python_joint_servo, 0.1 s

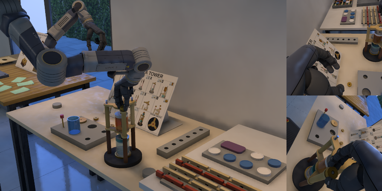R joints 57 60 -76 60 94 -94 -102, 466 -313 266, 0 0 -100, -22 98 0, 19, tips 15 29 124, 24 62 125, 6 65 126, -10 40 59, -21 39 54. L joints 26 33 -14 98 54 -107 -13, 463 158 396, -24 -35 -91, -82 58 0, 32, tips 15 -24 124, 24 -70 125, 6 -70 125, -10 -40 66, -21 -39 60. Torso joints 735. Base. Camera 131 -1524 772, 31 89 -35, 94 -33 -2
right.servo_j([1.000, 1.055, -1.331, 1.049, 1.639, -1.646, -1.783])
right.gripper.move(0.019)
right.move_thumb(0.015, 0.029, 0.124)
right.move_index(0.024, 0.062, 0.125)
right.move_middle(0.006, 0.065, 0.126)
right.move_ring(-0.010, 0.040, 0.059)
right.move_little(-0.021, 0.039, 0.054)
left.servo_j([0.458, 0.567, -0.244, 1.711, 0.934, -1.874, -0.226])
left.gripper.move(0.032)
left.move_thumb(0.015, -0.024, 0.124)
left.move_index(0.024, -0.070, 0.125)
left.move_middle(0.006, -0.070, 0.125)
left.move_ring(-0.010, -0.040, 0.066)
left.move_little(-0.021, -0.039, 0.060)
torso.move(0.735)
base.move(0.000, 0.000, 0.000)

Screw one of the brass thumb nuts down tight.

right.servo_j([1.180, 0.952, -1.321, 1.258, 1.542, -1.449, -1.388])
right.gripper.move(0.004)
right.move_thumb(0.016, 0.043, 0.121)
right.move_index(0.023, 0.056, 0.123)
right.move_middle(0.006, 0.056, 0.123)
right.move_ring(-0.010, 0.041, 0.058)
right.move_little(-0.021, 0.040, 0.052)
left.servo_j([0.457, 0.571, -0.244, 1.708, 0.934, -1.874, -0.225])
left.move_index(0.024, -0.071, 0.125)
left.move_ring(-0.010, -0.040, 0.065)
